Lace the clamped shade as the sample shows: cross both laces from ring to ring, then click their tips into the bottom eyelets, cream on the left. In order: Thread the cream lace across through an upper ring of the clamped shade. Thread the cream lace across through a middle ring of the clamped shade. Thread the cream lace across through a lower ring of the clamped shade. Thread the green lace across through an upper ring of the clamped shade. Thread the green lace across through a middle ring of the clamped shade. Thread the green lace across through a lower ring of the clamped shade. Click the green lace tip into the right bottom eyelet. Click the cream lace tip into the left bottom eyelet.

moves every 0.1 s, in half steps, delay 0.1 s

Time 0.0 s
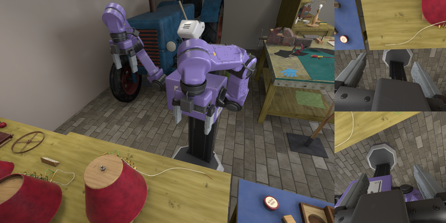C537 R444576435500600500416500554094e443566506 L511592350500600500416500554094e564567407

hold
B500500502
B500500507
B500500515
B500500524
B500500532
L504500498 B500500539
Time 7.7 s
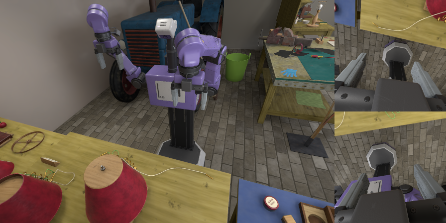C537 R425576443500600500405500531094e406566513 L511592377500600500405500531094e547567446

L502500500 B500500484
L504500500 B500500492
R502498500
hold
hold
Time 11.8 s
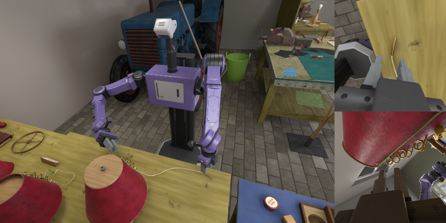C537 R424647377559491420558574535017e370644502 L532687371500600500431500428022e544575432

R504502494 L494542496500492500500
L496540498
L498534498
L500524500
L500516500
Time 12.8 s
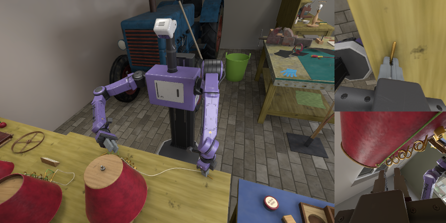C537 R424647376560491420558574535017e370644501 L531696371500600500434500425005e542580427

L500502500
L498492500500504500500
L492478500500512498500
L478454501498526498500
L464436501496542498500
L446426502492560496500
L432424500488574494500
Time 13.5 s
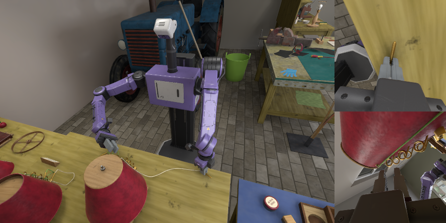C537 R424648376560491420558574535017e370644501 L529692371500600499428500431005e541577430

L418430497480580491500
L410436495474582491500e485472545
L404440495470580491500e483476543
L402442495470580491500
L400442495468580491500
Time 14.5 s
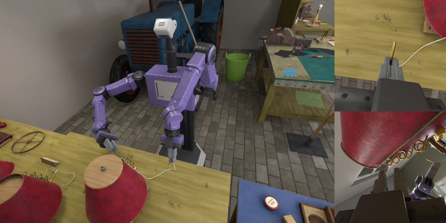C537 R424647376560491420558574535017e370644501 L489663369493592461411512544005e535567447

L426454496467558461500
L436458496464550451500e439510534
L442460496464544443500e443514524
L444460496464540441500e454518508
L446460494462540439500e462520495
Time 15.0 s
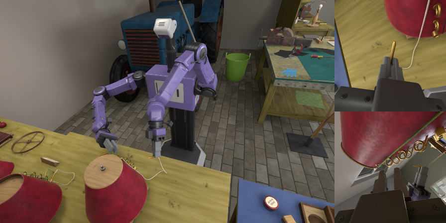C537 R424647376560491420558574535017e370644501 L474653369496583444442543569005e525568454

L444458494462540439500e468520487
L442456494460540441500e473522479
L440456494460540441500e477524473
L440458494462540441500e481528467
L440462494464538443500e485532460
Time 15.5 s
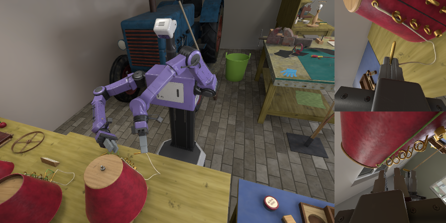C537 R424647376560491420558574535017e370644501 L460643367510560420496580560005e519573450

L444470492466534449500e487534456
L446482490470530455500e486538454
L453498486477524463500e484540454
L459510481481520473500e485542458
L467516481487514480500e487538464
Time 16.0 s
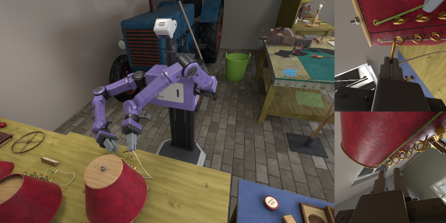C537 R424647376560491420558574535017e370644501 L449638366507537407538585537005e515580441

L475516485490510486500e489532472
L486510492494506492500
hold
hold
hold
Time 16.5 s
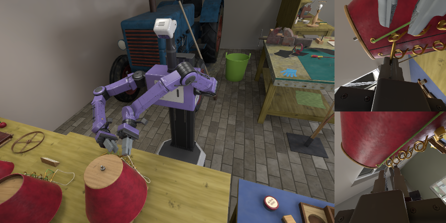C537 R424647376560491420558574535017e370644501 L443641363503528404551582526005e513586436

hold
hold
R502500496 L496502496502504500500
R504500492 L492502496504506502500
R507502484 L486506496506508502500
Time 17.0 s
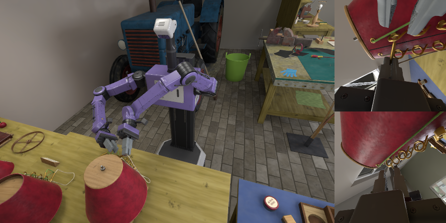C537 R424647376560491420558574535017e370644500 L443641363502528404552582525005e513586436

R509502480 L482510499506506502500
R511502476 L478512501504506502500
R509502476 L476514503504506502500
R511500478 L478512503506510502500
R511498480 L482512501508514502500
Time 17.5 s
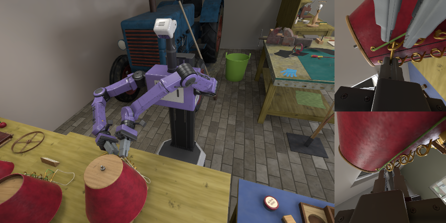C537 R426648372560491420558574535017e372645496 L439642362498532405552581526005e513588434

R513496482 L486508498512522504500
R513496484 L490508496516528503500
R514496488 L494504496518528503500e555492468
R512496492 L496502496516524503500
L498502498510516504500
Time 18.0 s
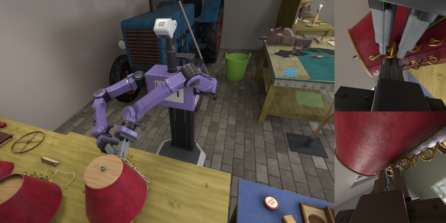C537 R429647368560491421558574535017e374645492 L435645362482540410554580525005e519587431

R502498498
R500498500498498500500
hold
hold
R500500500500500500483
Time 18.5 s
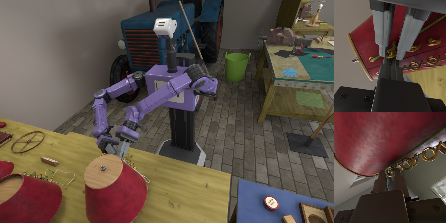C537 R429647367560490421558574535017e374645491 L435645362475544414555580525005e523587428

hold
hold
hold
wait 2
L502500500500500500510
L500500502500500500507
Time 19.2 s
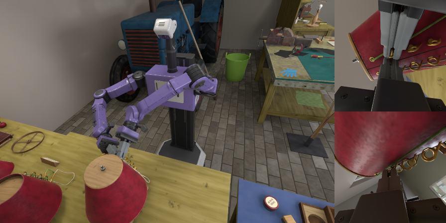C537 R429647367561490421557574535005e374645491 L435645362475544414555580525005e523587428

hold
L500498500
R498502502 L500498500
R492504506 L502498502
R480510515502500500500 L502498504
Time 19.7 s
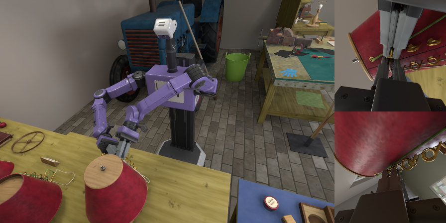C537 R429647367560490421558574535005e374645491 L435645362475544414555580525012e523587428

R469516521504500500500 L502498506
R455522532510500498500
R443526542518500495500
R432530554528500493500
R422536565538498493500
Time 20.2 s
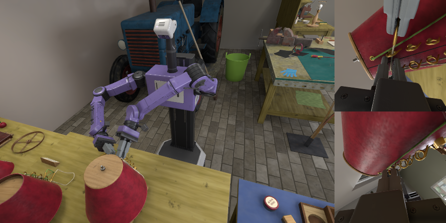C537 R422651372560494420558571539005e371643497 L435645362475544414555580525012e523586428

R416538573544498493500
R412540575548498492500
R412540575548498490500
R412540575548498490500
R412542575544498493500
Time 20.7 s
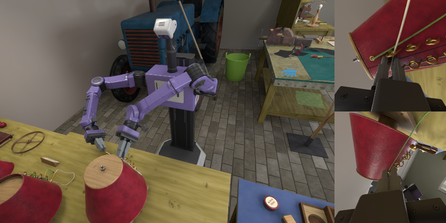C537 R402660389561517423562550560005e366631511 L435645362475544414555580525012e523586428

R414544573540498493500
R416546571536498495500e497500540 L500498500
R420548567530500495500e499504536
R422548565526500495500e499508530
R422548565524500495500
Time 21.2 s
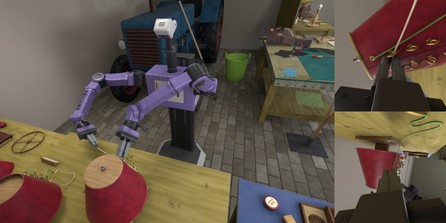C537 R386668403563532429564530571005e365628521 L435644362475544414555580525012e523586428

R424548565522498495500
R424548565522498497500
R424548565522498497500 L502498506
R422548565522500497500 L504494514
R426548563522500495500 L511484526
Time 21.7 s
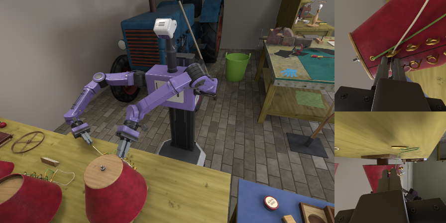C537 R369679417565542436564516575005e365629525 L435644362475544414555580525012e523586429

R430546560522500495500 L519476535
R442544550520498497500 L527468543500500500505
R457542537516498497500 L534464547e537464521
R479538519 L534462545e537466519
R496530504506500500500 L531466537e535472517
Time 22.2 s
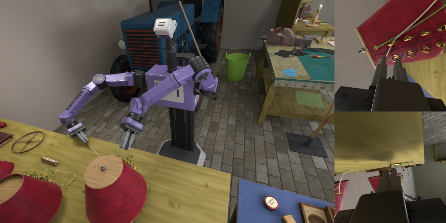C537 R354689430567549444564501577005e365630522 L440638371475544414555580525017e528580432

R506520496 L523476527e522480513
hold
R502504498500502500521 L504496506
hold
hold
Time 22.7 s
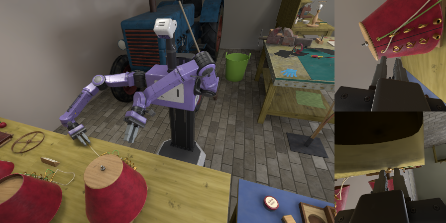C537 R354693429566550444564500577026e365631520 L444635376475544414555580525017e533576435

hold
hold
hold
hold
hold
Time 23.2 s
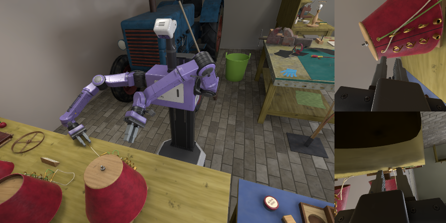C537 R354693429566550444565500576026e365631521 L444635376475544414555580525017e533575435

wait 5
R504496498510498512500 L506504498506490506500
R508494496521498525500 L510508496512480514500
R514494492535498541500e500468512 L516514495521466523500
R516498489544500553500 L520518493527456529500
R518504487552500562500 L522524495531450535500
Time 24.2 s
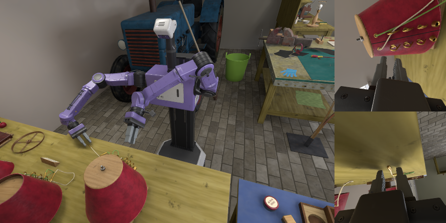C537 R355693429560563451564499577026e365628522 L445636375480548414547581535017e532576435

R518508485554500566500 L524526493535446537500
R516510485554500568500 L524526495535446537500e492512488
R516510487552500564500 L524526495535446537500e496514486
R512510490544500557500 L522526497535446537500e497514484
R508510494536500545500 L520526497535446537500e500514486
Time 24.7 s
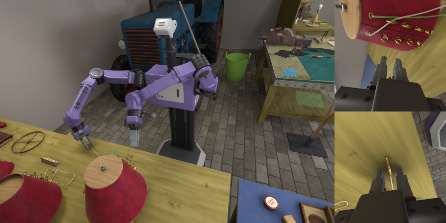C537 R359694426521596483564500577026e368615513 L450641374497565424505576565017e529578434

R504512496523500527500 L518524497535446537500e503514484
R502512498512500514500 L518524499533446537500e507514482
L518524499533446537500
R500504500502500502474 L518524499533446537500
L516522497535446539500
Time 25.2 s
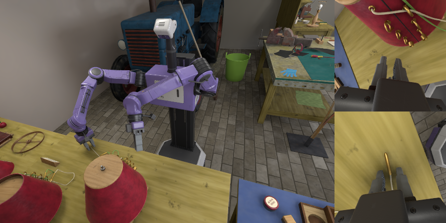C537 R360696425500600500564500577026e372609502 L454647374503584447452548573017e529581430

L514524500535446539500
L514522498535446537500
L512522500535446537500e531516473
L512520498535446537500
L510520500535448539500
